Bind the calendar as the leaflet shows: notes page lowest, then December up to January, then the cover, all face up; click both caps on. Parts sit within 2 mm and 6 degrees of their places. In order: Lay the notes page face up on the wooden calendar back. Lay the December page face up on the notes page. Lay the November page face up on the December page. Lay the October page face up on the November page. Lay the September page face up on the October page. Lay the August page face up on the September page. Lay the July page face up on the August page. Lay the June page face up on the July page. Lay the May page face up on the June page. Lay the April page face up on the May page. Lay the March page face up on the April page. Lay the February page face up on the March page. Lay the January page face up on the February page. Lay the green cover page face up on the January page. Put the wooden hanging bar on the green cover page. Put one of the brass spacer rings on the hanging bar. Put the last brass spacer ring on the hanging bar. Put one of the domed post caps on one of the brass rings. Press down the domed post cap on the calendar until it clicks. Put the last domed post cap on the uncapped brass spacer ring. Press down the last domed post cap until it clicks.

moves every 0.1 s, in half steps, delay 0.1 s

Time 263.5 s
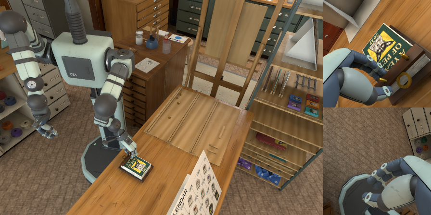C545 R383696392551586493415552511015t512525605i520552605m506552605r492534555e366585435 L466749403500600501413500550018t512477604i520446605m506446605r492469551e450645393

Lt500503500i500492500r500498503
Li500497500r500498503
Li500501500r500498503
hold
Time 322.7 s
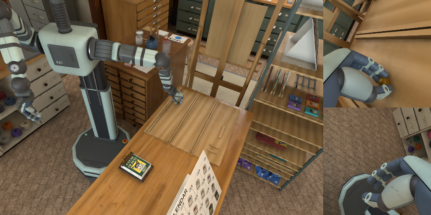C545 R355696418551586492415552513015t512525605i520552605m506552605r492534555e338585460 L539757519500600500415500447011t513474605i520451606m505450605r492466555e505647480

Li499505498m500504498
Lr500500498
Li498506498m500505498r500500498
Lt501491497r500500498
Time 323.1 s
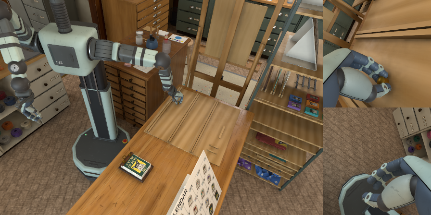C545 R355696418551586492415552513015t512525605i520552605m506552605r492534555e338585460 L539758519500600500415500447008t513471604i520452605m505449605r492466552e505647480

Lr500500498
Lt501490497r500500498
L499494502r500499498
L499486502t501489496m500505498r500499498
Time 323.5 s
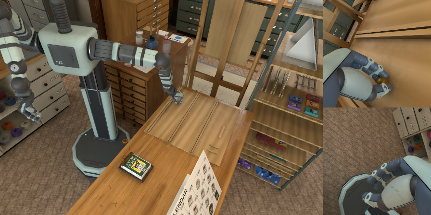C545 R355696418551586492415552513015t512525605i520552605m506552605r492534555e338585460 L539758519500600500415500447008t512471604i520452605m505449605r492466550e505647480

L498476501i499507498
L498466501r500499499
L493458494m500506498r500499499
L488456484500502500500
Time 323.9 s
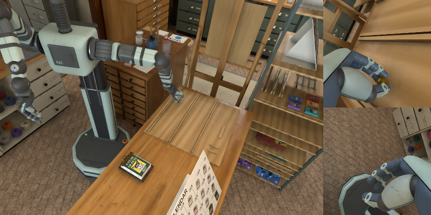C545 R355696418551586492415552513015t512525605i520552605m506552605r492534555e338585460 L539753519500600500415500447008t512471604i520452605m505449605r492465548e504644476

L472464457500506500500t502488496
L455478428498512499500
L443488411498514499500
L441490410500514500500
